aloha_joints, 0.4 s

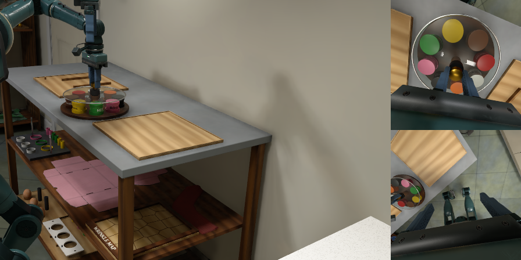R joints 135 19 -103 84 -48 98 -117, 412 -55 1168, 0 0 -100, 0 -100 0, 110. L joints -49 115 44 115 102 -76 -106, 398 323 924, 0 0 -100, -54 84 0, 29. Torso joints 339. Base. Camera 493 -1349 1368, 17 92 -35, 99 -16 6
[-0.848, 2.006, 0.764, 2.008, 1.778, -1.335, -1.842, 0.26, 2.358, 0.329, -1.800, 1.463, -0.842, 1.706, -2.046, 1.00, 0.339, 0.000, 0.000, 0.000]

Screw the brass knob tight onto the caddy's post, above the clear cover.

[-0.864, 2.008, 0.774, 2.010, 1.765, -1.337, -2.686, 0.16, 2.358, 0.328, -1.801, 1.460, -0.842, 1.707, -2.047, 1.00, 0.338, 0.000, 0.000, 0.000]
